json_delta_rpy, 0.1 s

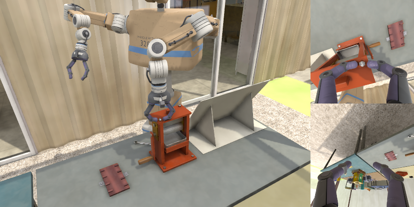R 400 -334 337, 53 7 -84, -24 97 -7, 54, tips 0 -35 146, 0 35 146. L 495 217 253, 0 -1 -100, 61 -79 0, 21, tips 0 19 130, 0 -18 131. Base. Camera 1208 592 788, -76 -42 -49, -46 89 -5

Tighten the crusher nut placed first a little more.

{"left": {"position": {"x": -0.5, "y": 0.0, "z": 2.7}, "grip": 0.17}}
